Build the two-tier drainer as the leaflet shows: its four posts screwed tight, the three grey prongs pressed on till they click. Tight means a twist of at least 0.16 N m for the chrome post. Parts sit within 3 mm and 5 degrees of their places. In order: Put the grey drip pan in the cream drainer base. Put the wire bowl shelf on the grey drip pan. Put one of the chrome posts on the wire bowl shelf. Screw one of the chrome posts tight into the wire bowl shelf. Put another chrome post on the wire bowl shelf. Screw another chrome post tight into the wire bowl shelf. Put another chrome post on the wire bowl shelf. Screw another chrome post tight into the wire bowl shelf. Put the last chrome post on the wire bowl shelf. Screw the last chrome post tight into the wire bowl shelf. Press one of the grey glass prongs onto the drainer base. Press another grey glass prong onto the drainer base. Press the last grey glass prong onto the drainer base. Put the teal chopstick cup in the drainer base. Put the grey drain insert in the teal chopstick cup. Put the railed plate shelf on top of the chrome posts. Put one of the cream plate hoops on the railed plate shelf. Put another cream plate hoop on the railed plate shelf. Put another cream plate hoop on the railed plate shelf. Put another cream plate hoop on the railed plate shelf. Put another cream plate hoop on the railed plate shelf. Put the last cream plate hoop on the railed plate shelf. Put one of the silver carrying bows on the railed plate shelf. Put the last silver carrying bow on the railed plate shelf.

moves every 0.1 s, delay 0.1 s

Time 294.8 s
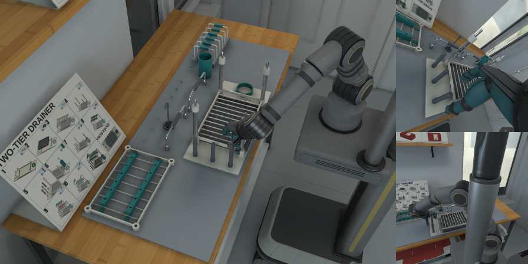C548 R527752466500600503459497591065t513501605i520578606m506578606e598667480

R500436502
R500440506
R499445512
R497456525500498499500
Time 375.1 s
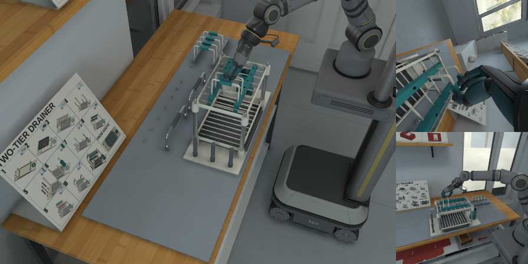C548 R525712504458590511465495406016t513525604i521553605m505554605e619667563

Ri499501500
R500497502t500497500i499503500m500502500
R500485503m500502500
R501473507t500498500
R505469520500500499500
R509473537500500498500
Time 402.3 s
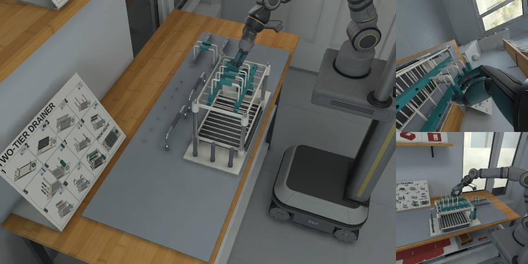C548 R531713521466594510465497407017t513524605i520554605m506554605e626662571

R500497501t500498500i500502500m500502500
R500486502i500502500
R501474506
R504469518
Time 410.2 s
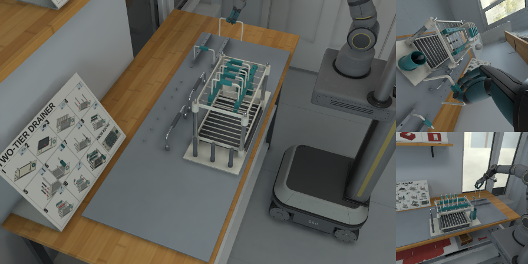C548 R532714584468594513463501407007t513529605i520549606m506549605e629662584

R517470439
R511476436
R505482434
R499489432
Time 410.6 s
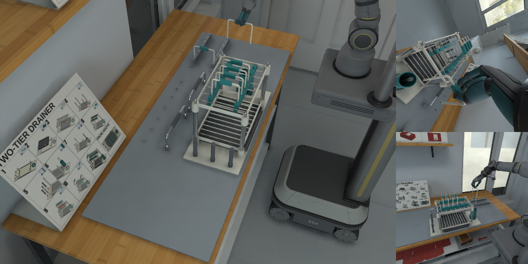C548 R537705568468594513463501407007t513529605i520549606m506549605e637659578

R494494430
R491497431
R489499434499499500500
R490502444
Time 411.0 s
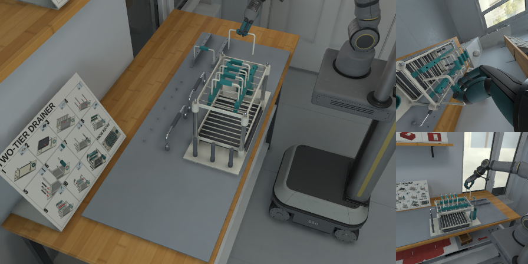C548 R537702545469594513463501407007t513529605i520549606m506549605e636659575

R492505456
R495510472
R498513485
R499511494t502511497
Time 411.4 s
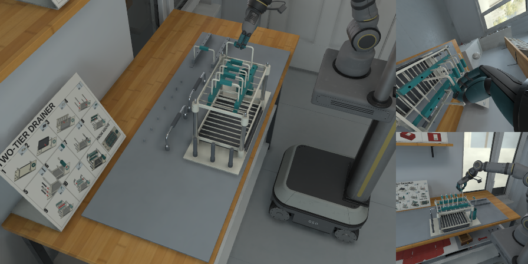C548 R534702531469594513464501407007t513529605i520549606m506549605e630661572

R500507498
hold
hold
hold
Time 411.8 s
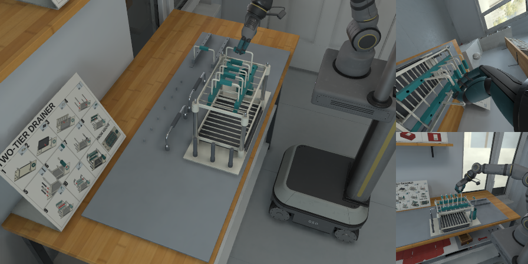C548 R534706528469594513464500407008t513529605i520549606m506549605e630661572

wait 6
R500500502
hold
hold
R499499502
hold
hold
hold
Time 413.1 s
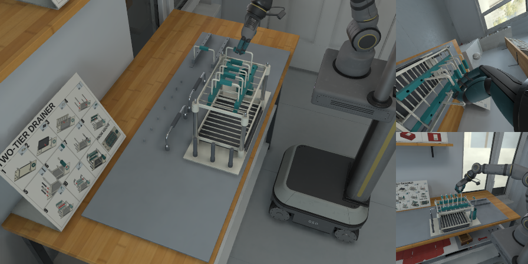C548 R534706528469594513464500407008t513529605i520549606m506549605e630661572

R501502502
R502504503501499500500
R502507503
R502507503
R501506502
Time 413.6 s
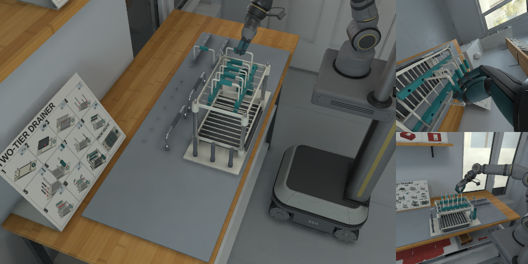C548 R534707528468594513464501407008t513529605i520549606m506549605e630661572

hold
hold
hold
hold
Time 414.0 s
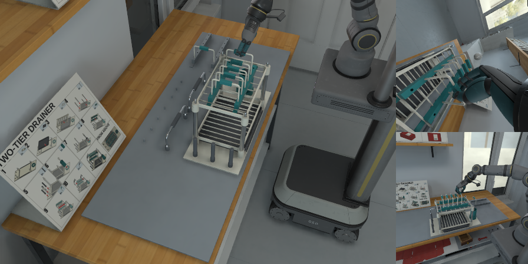C548 R534708528468594513465501406008t513529605i520549606m506549605e630661572

R500504502
R500508502
R500512502
R501512503t500509497i499496499m499496499
R501509503t500503499i500499499m500499499
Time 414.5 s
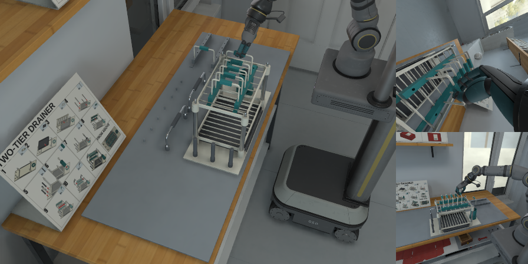C548 R534710529468594513465501406008t513529605i520549606m506549605e630661572

R501505503t500499500i500501500m500501500
Rt500499500i500501500
Rt500498500i500502500m500502500
Rt500498500i500502500m500503500
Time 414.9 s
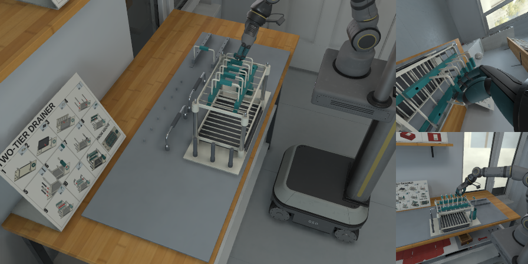C548 R534713529468594513465501406010t513528605i520550606m506550605e630661573

Rt500496500i500504500m500504500
hold
Rt500498500i500502500
hold
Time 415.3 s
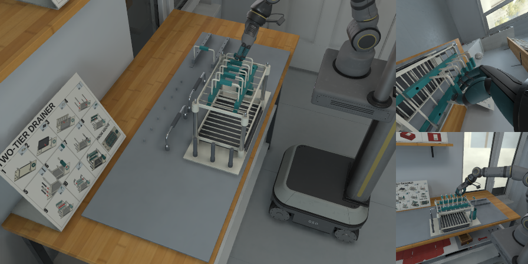C548 R534713529468594513465501406018t513524605i520554606m506554605e630661573

Rt500501500
R500497501t500499500i500502500m500502500
R500486502
R501474505
R503470518
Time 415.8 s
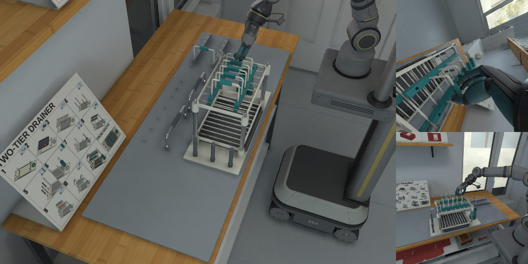C548 R534712529469594513465501406020t513523605i520556606m506556605e630661573

R505473533499500500500
R508482550
R509491562
R510498569499501500500
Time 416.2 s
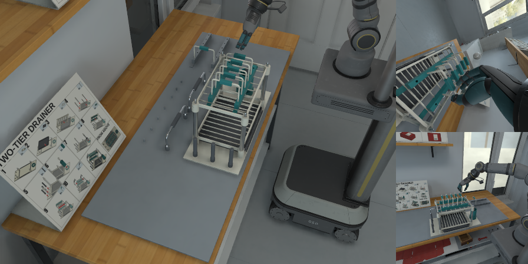C548 R536704536468594513465501406022t513523605i520557606m506557605e633660574

R508503572
R503508571
R497514569
R489521565
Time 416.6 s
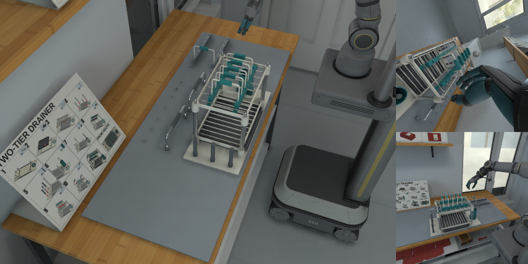C548 R538704557468594512464500407022t513523605i520557606m506557605e638659577

R482527562
R476532559e467513517
R471536557
R469539556
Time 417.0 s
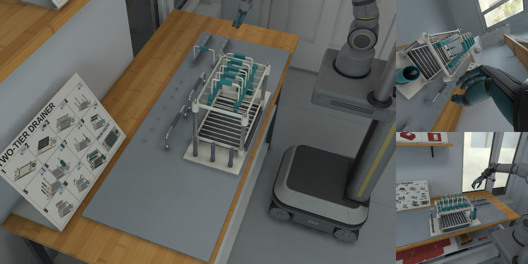C548 R534711576469594512464500407022t513523605i520557606m506557605e632661581

R468540555
R468541554
R467542551
R465546545
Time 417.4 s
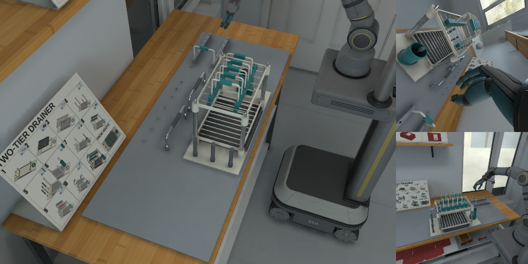C548 R524723592469594512464500407022t513523605i520557606m506557605e619668588

R464549537
R465550528
R468549520
R475545513
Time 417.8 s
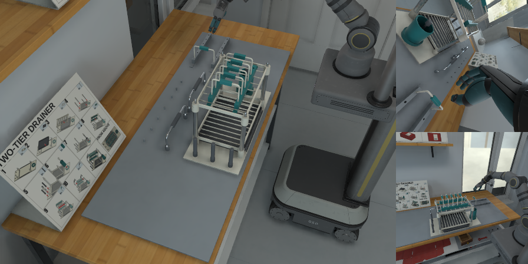C548 R513737605469594512464500407022t513523605i520557606m506557605e606681596

R482541508
R489534504
R494527502
R497518501
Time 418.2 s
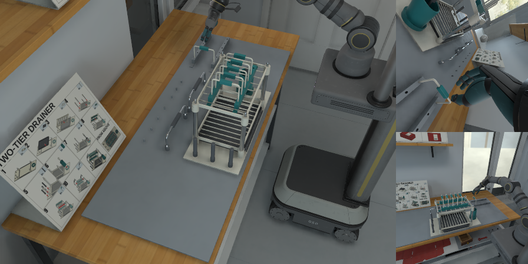C548 R507750608469594512464500407022t513523605i520557606m506557605e600693599

hold
hold
hold
hold
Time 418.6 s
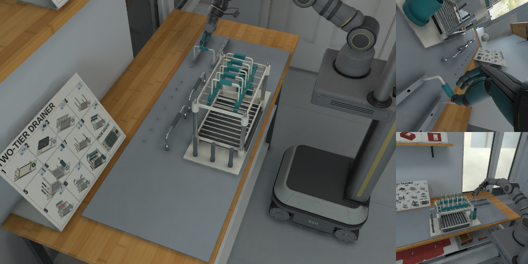C548 R506755608469594512464500407022t513523605i520557606m506557605e599695600

hold
hold
hold
R501499500
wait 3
R501507500
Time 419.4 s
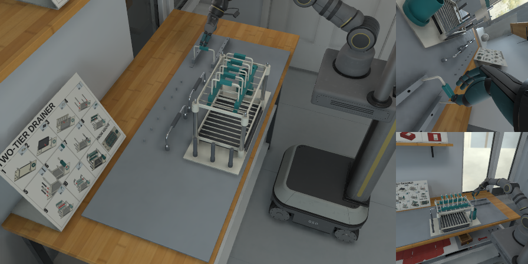C548 R506755608469594512464500407022t513523605i520557606m506557605e599695599

R501515500500500501500
R501521500
R501521500
R500515500
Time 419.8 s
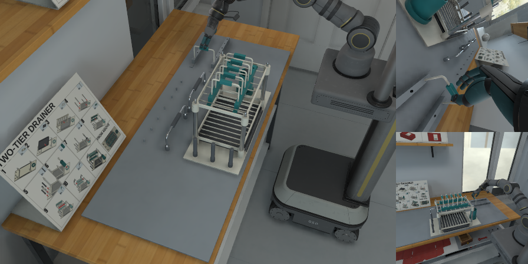C548 R506759608468594512464500407022t513523605i520557606m506557605e599695600

hold
hold
Rt500505500i500496500m499497500
Rt500507500i500494500m499495500
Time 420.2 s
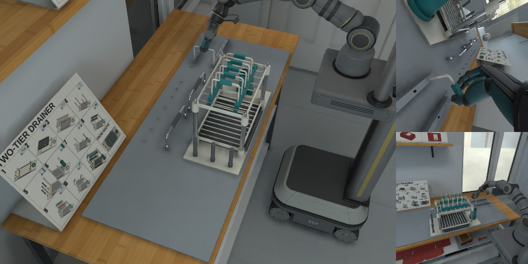C548 R506762608468594512464500407021t513523605i520557606m506556605e598696600

Rt500507500i500494500m500495500
Rt500507500i499494500m500495500
Rt500507500i499493500m500495500
Rt500504499i499497499m500499500
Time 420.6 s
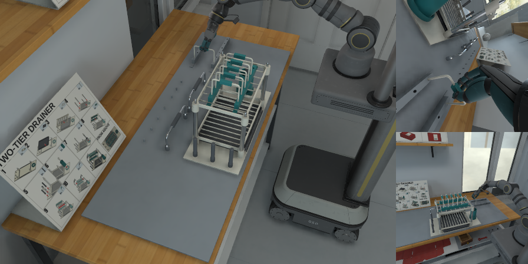C548 R506762608468594512464500407009t513529606i520551606m505551606e598697600

Rt500508497i499496498m500498498
Rt501512495i499495497m500496497
Rt501514495i499494498
Rt501513495i499493498
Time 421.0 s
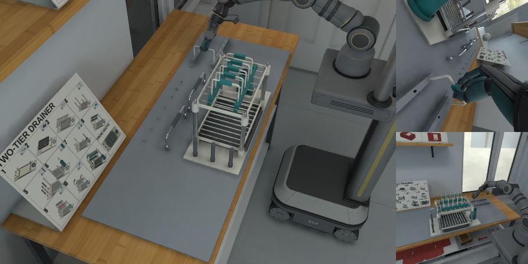C548 R506762608468594512464500407008t513530605i520550606m506551605e598697600

Rt501512496m499495498
hold
hold
R501486501
R501471500
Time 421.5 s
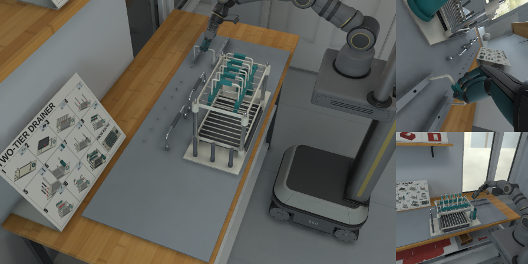C548 R506762608468594512464500407008t513531605i520550606m505551605e598697600

R505457499
R511449496
R521443492
R529439488
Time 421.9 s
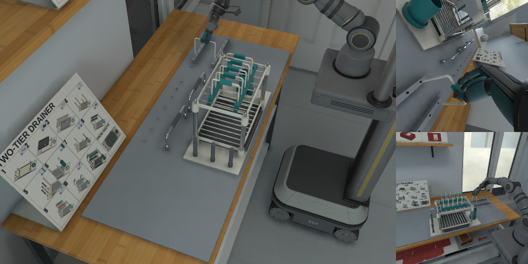C548 R507750607468594512464500407008t513531605i520550606m505551605e600692599

R535438480e535448480
R537440473
R537445463
R536449456
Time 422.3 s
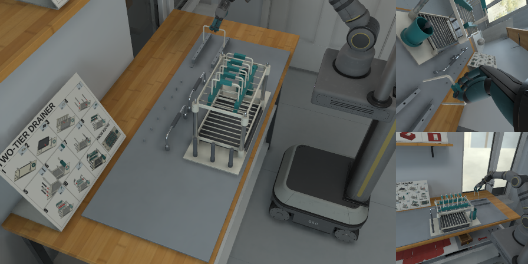C548 R517732601467594512464500407008t513531605i520550606m505551605e610677594

R535453449
R535455446
R535456444
R534457444
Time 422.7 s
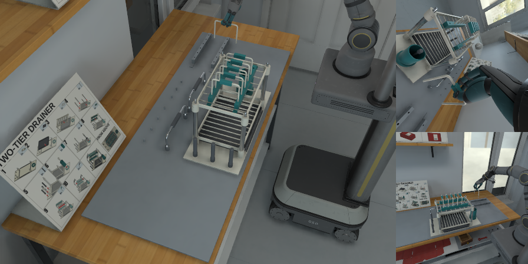C548 R528717586467594513464500407007t513531605i520550606m505551605e623665586

R531460442
R527464440
R520471437
R513478433
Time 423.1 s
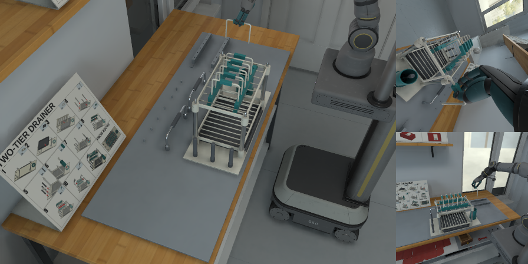C548 R537705568467594513464500407007t513531605i520550606m505551605e635659579

R505487431
R499493431
R496499438
R496504450
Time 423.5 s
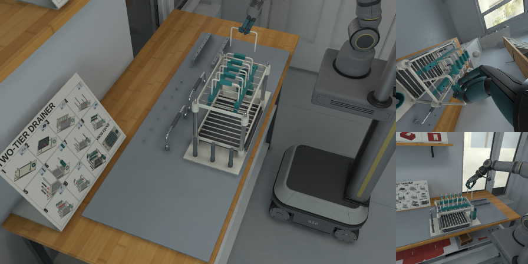C548 R539701548468594513464500407007t513531605i520550606m505551605e639658575

R497509467
R498513481
R499512492
hold
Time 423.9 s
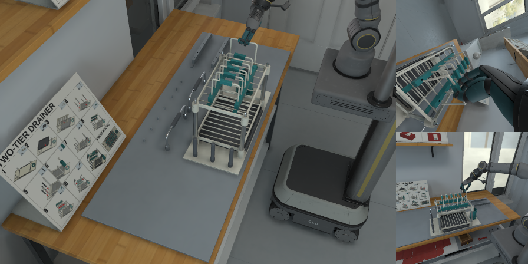C548 R538704537468594513464500407007t513531605i520550606m505551605e636659574

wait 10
R500500502
hold
hold
hold
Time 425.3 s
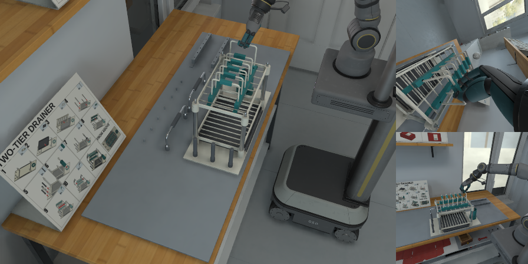C548 R538706536468594512464500407007t513531605i520550606m505551605e636659574

R499500502499500500500t501511496i498492497
R499501502498500500500
R499501503496500500500
R499502503496500501500
R500502503495501501500
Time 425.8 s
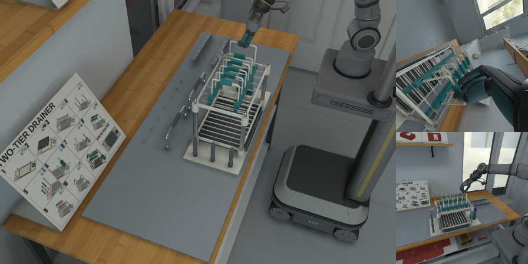C548 R538706537468594511464498407008t512530605i520549606m505550605e636659574

R500503503
R500505502
R500507502498500500500
hold
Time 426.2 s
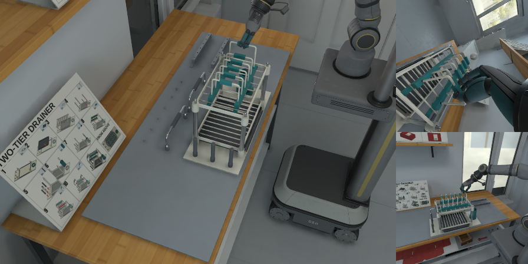C548 R538707537467594507463494407008t512530605i519549605m505550605e637659574

hold
hold
hold
hold
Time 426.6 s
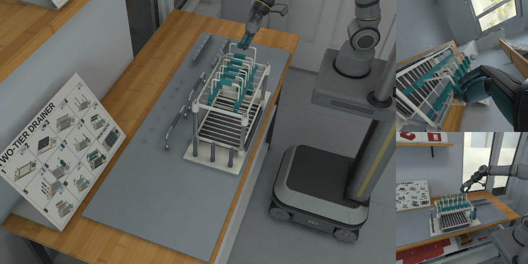C548 R538708537467594506463493407008t512530605i519549605m505550605e637659574

R500504501
R500509501
R500513502
R500513503t501509497i500495498m500497499
R501510503t500503499i500498499m500499499
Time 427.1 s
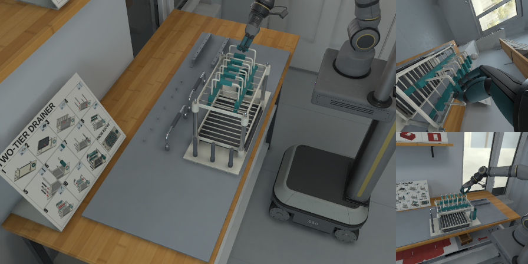C548 R538711537467594506463493407008t512530605i520549605m505550605e637659574

R501505503t500499500i500501500m500501500
Rt500499500i499501500
Rt500498500i499502500m500502500
Rt500498500i500502500m500503500
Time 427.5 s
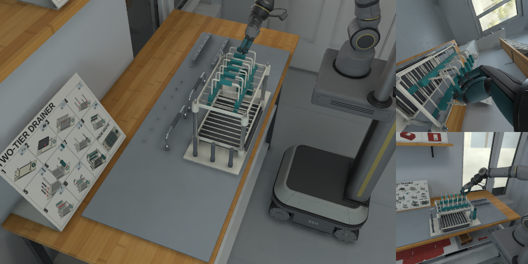C548 R538713538467594506463493407011t512528605i520551606m505552605e637659574

Rt500497500i500504500m500504500
Rt500496500i500503500m500502500
Rt500498500m500500501
hold
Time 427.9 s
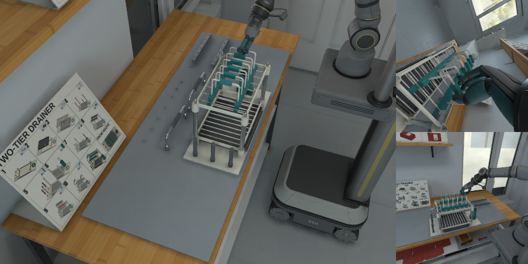C548 R538713538467594506463493407018t512524605i519555605m505555605e637659574

Ri501500500m500499500
R500498501
R500489501t501500500
R500479501
R500468501
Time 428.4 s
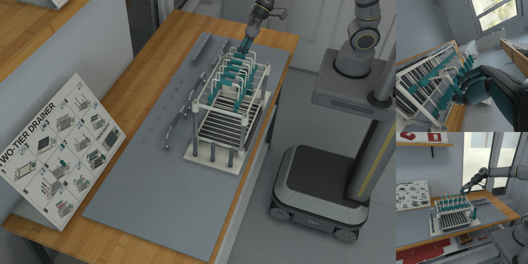C548 R538712538467594506463493407018t512524605i520555606m505554605e637659574

R500462501
R500462501
R500467501
R500477501
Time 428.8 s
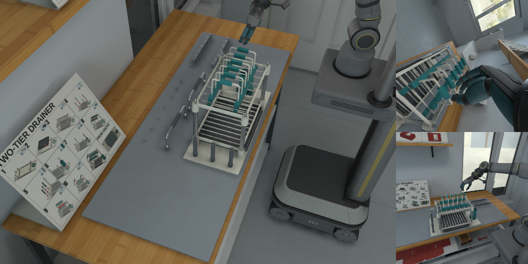C548 R538701538467594506464493407018t513524605i520555606m505554605e637659574

hold
hold
hold
hold
